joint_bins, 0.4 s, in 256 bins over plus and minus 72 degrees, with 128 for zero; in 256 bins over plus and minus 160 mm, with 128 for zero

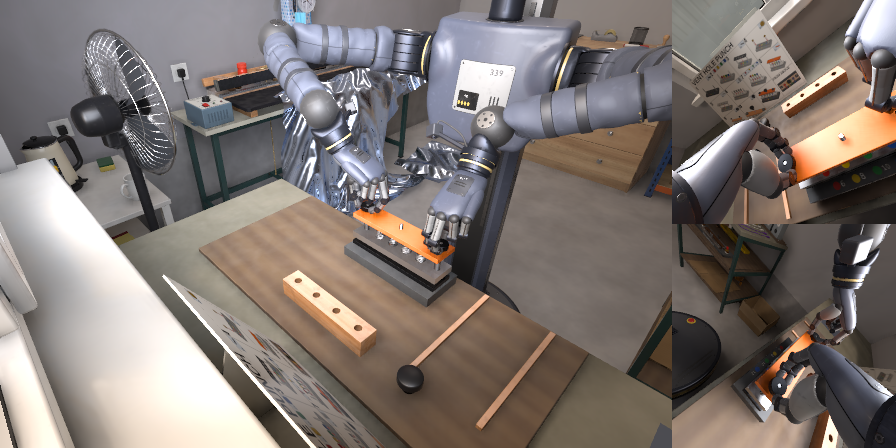R joints 101 47 -110 109 122 -49 -49, 446 -100 137, 0 -1 -100, -11 99 -1, 21, tips 14 28 123, 23 66 125, 6 62 124, -10 40 60, -21 39 55. L joints 110 33 -119 125 55 -67 98, 478 82 136, 0 1 -100, -100 9 0, 21, tips 16 -29 124, 24 -64 125, 6 -66 125, -10 -40 60, -21 -40 54. Torso joints 643. Base. Camera 1083 280 596, -67 -48 -57, -58 81 -1

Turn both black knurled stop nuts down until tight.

148 129 103 147 80 155 214 15 128 126 129 128 128 128 128 130 129 128 129 126 127 129 126 132 139 121 124 139 166 71 17 128 132 130 128 126 129 128 126 130 128 127 126 128 127 127 129 128 128 128
